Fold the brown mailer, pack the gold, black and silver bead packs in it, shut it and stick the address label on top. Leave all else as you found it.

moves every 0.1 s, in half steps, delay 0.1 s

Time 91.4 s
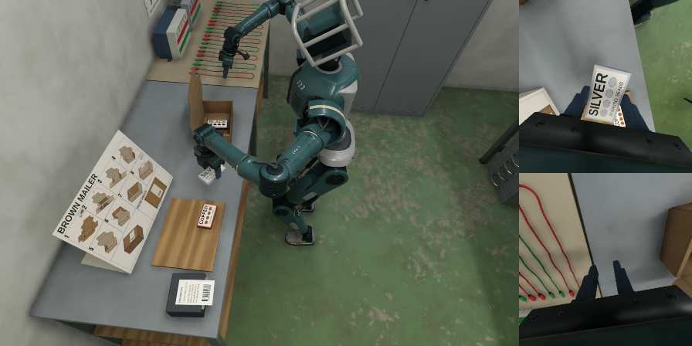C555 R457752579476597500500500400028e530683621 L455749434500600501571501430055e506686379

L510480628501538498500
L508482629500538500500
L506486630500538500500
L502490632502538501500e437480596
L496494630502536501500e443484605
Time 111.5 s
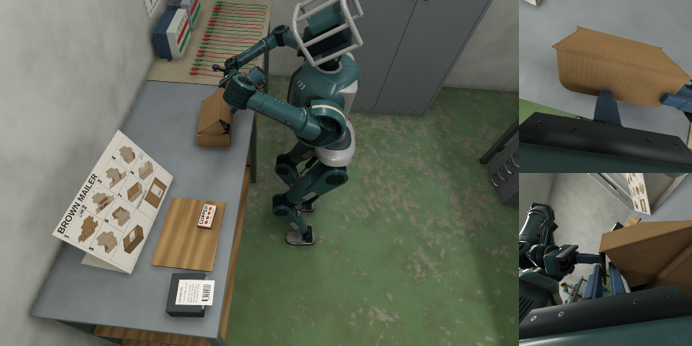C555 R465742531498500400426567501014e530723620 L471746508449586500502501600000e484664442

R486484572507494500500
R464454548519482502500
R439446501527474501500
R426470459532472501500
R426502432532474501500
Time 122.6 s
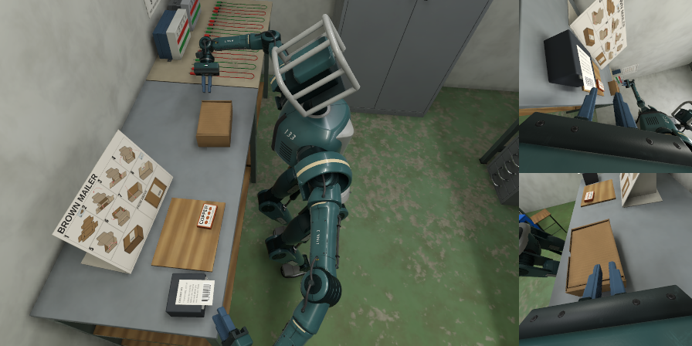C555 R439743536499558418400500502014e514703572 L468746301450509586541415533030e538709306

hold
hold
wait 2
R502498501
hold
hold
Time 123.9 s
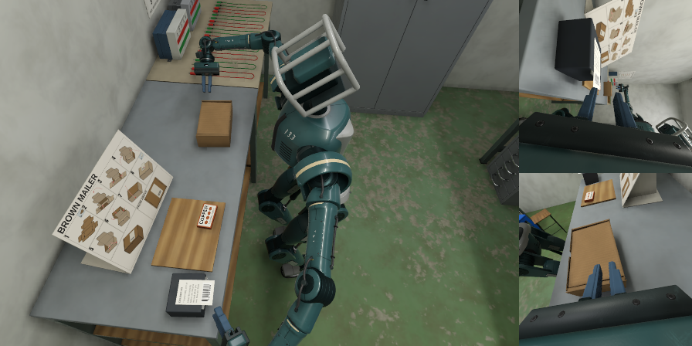C555 R439743537499558418400500502014e514703572 L465754304450509586508401515030e533713308

L477524537524496458500
L479512537514498475500
L480506533
L483502525
L489502522e498490499
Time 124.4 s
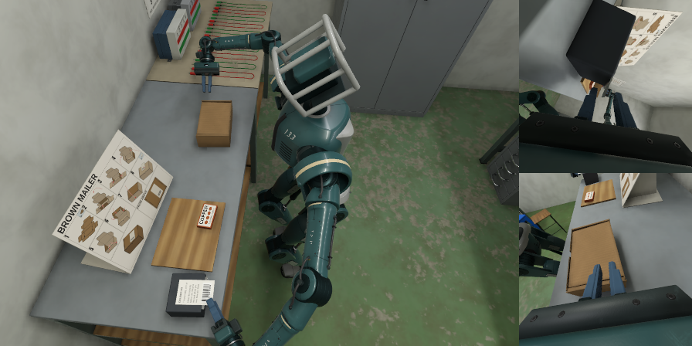C555 R440743537499558418400500502014e514703572 L460759313451509587483402501030e533712308

L493502512
hold
hold
hold
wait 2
L500500500500498500470
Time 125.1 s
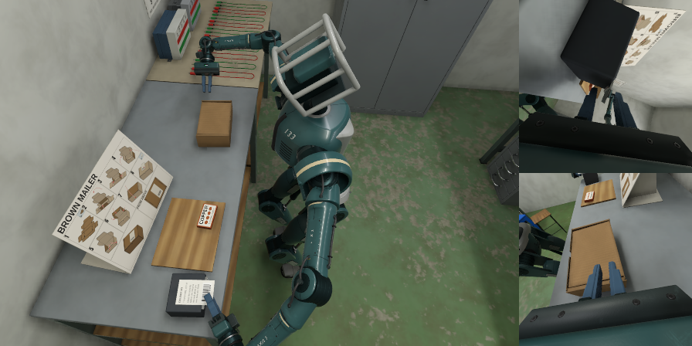C555 R440743537499558418400500502014e514702572 L459759315451509587483401501030e533711308

hold
hold
hold
hold
hold
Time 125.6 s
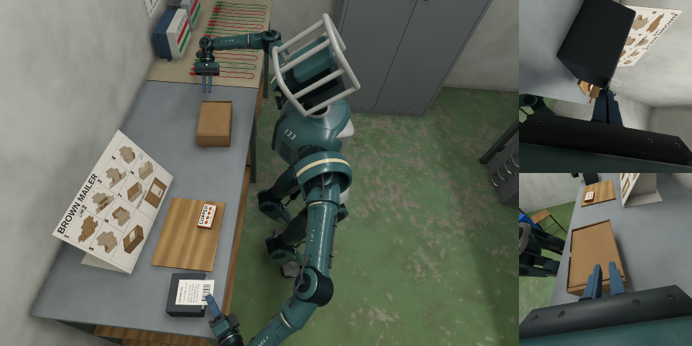C555 R440743537499557418400500502014e514702572 L459758315450508586484401500000e533711307

hold
hold
L500506500
L500498500
L500488500499502494500
L500478500500500493500
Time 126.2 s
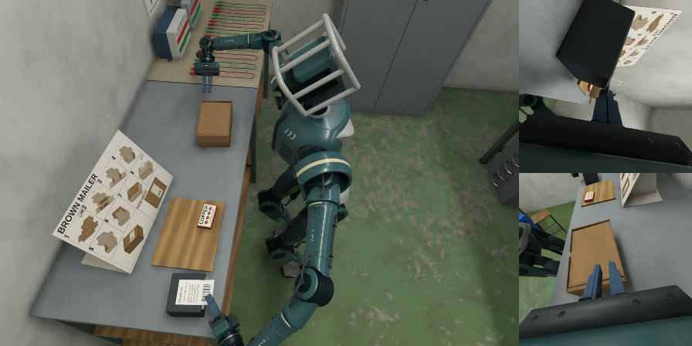C555 R439743537499558418400500502014e514702572 L458758315450509586483401501000e534710307

L502470501500500490500
L503460500500500487500
L501452498500500490500
L500446500499500494500
L496448525
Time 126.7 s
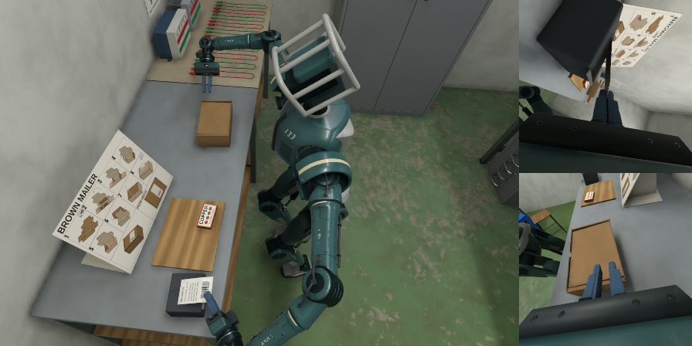C555 R440743537499558418400500502014e514702572 L459747315451513586475403501000e541705306

L491454568
L487460600
L485462612
L487466613
L488468614
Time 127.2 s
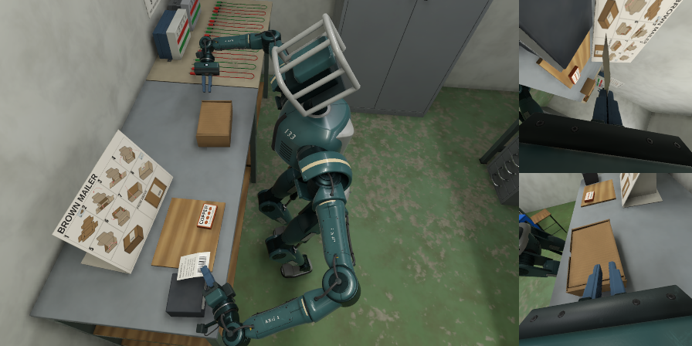C555 R440743537499558418400500502014e514702572 L456736336451514586474403501000e553703305

L491472614
L490474616502500501500
L493476615
L493480615
L494484616502500501500
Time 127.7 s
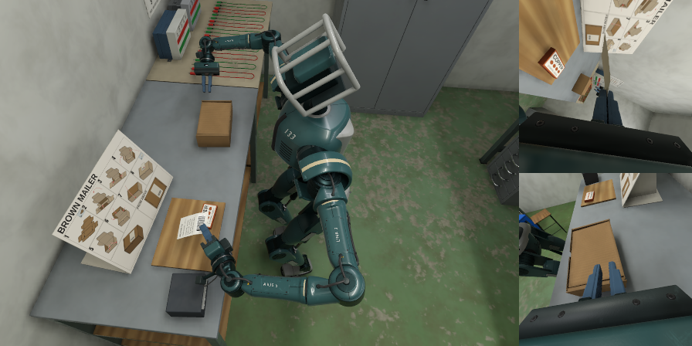C555 R439743537499558418400500502014e514702572 L454728367451513586475403501000e552703305

Re502500501 L493486618500500503500e456492499
L495488619e442490501
L496490618e432492504
L499496617e422502506
L499500617500500503500
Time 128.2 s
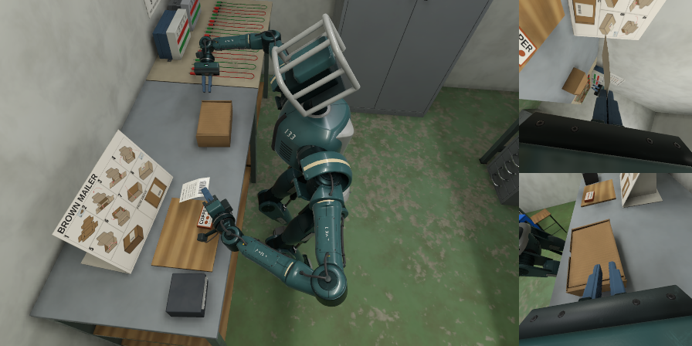C555 R440743537499558418400500502014e514703572 L453725398451513586476403501000e536701306

L499504620
L500508618499498502500
L502510620499498502500
L502512620500500503500
L505514619
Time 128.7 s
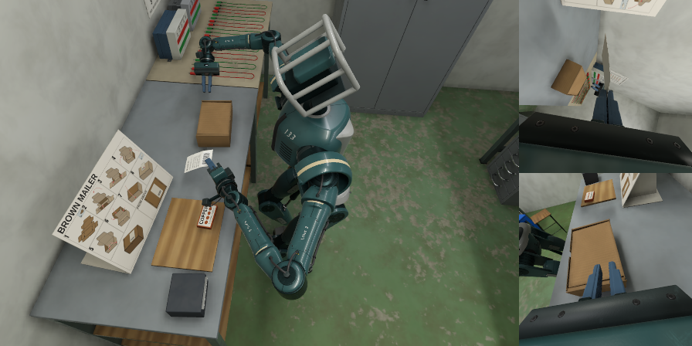C555 R440743537499558418400500502014e514703572 L454726430450512586478402501000e511716317

L505518619
L506522618500498503500
L504524616
L504526616499500502500
L508528619499500502500
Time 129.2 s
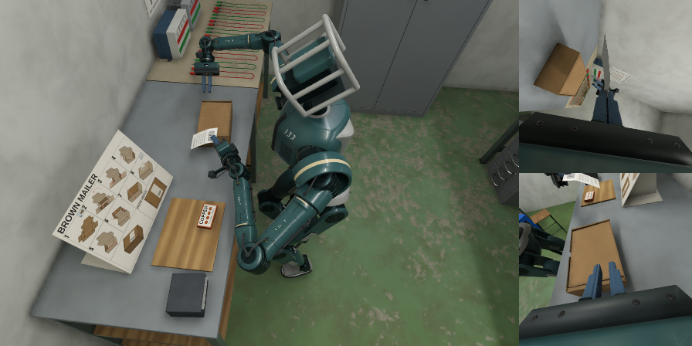C555 R439743537499558418400500502014e514703572 L455730461450510586480402500000e490734342

L509532617
L510532616500500503500
L508534614e487540616
L510536616e496532615
L509536610499500502500e505528609
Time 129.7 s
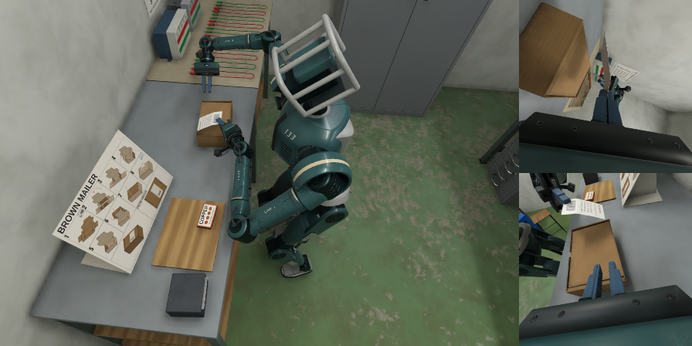C555 R439743537499558418400500502014e514702572 L458738492449509586482402500000e485745373

L509534600e512526600
L508528579499500502500e514520578
L505518549e511510548
L502510524
hold
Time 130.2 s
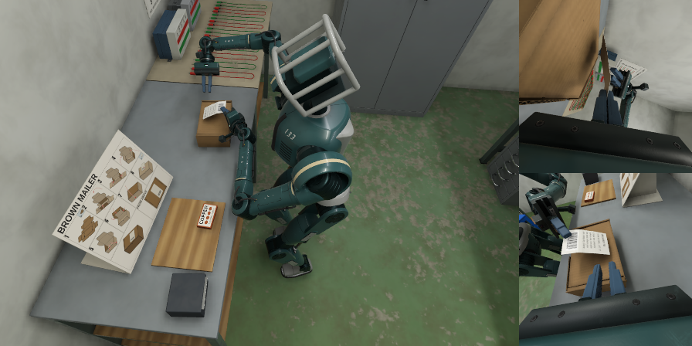C555 R439743537499558418400500502014e514702572 L460744512449509586483401500000e488749391

hold
hold
hold
hold
L492518507
R499500494 L483534512
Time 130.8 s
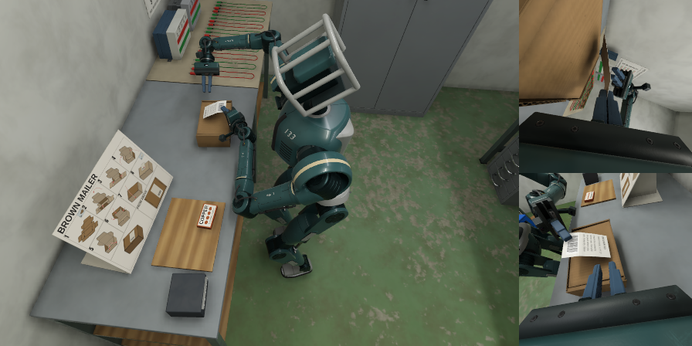C555 R440743537499558418400500502014e514702572 L459745513449509586483401500000e488750391

R495504466 L490536510
R491512436 L492538507
R493522414 L502526501
R498532410 L504522498
R501544433 L503514500502500501500
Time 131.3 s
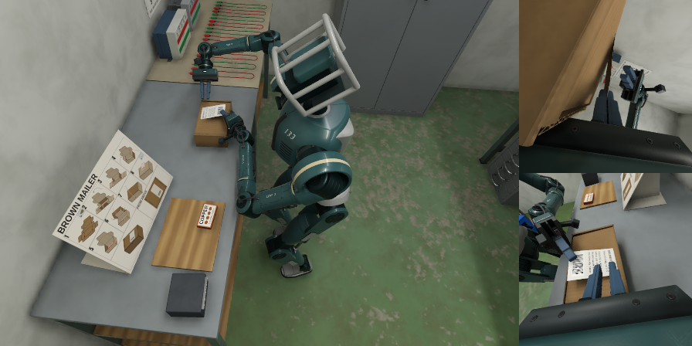C555 R438746522499558418400500501014e512703572 L458753514449510585482402501000e492754392

R501548458499500502500
R501546478
R500534493
R500518500
hold
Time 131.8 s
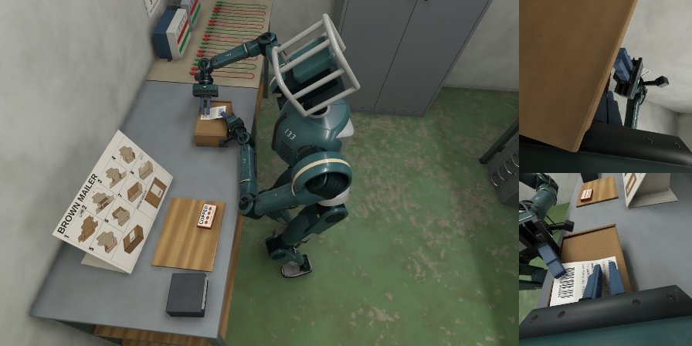C555 R438755514498557418400499501014e510705571 L458754514449509585483401500000e493755392

R500514503
hold
L500500500500500500518
hold
L500500500
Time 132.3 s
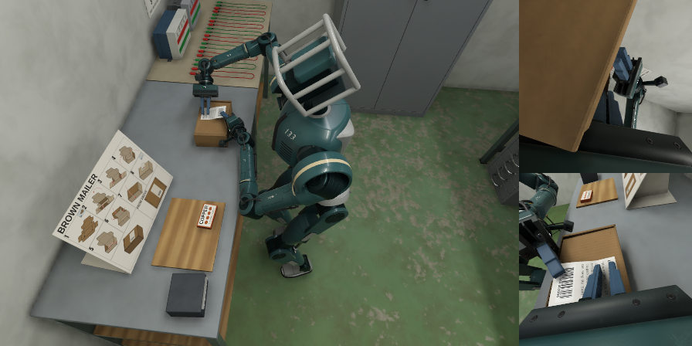C555 R438755514498556417400499502014e510705571 L458754514449509585483401500010e493755392

hold
L501508498498502499500
L508506489498514499500
L515506474500526497500
L522504451500532497500
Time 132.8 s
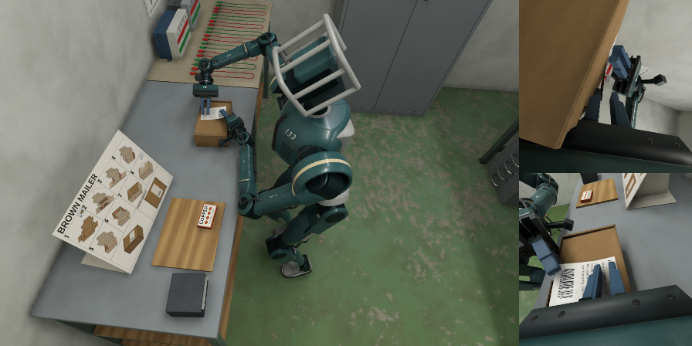C555 R438755514498556417400499502014e510705571 L460753513455508589484401501017e489752388

R503510502 L525502434498536499500
R511498506505504496500 L521494423498538499500
R520486507504506498500 L510484417498538499500
R532486504501506498500 L504470422498538499500
R540498500 L500466434500534500500
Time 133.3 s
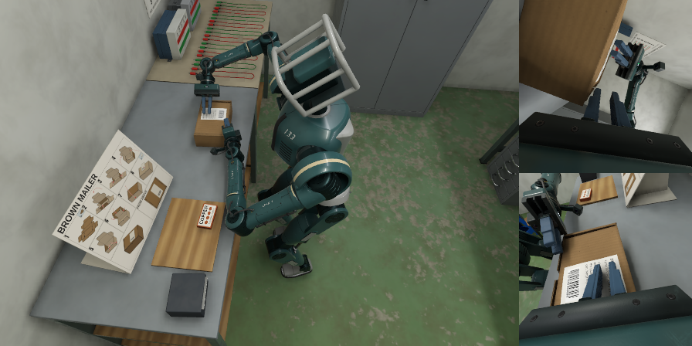C555 R441754514496557418400500504014e516703572 L464750495486509599484401507018e481736364

R528514499500500500500 L499478462500520500500
R513520500 L498492486
R514504501
R527486501e528496506
R544486498e545492507
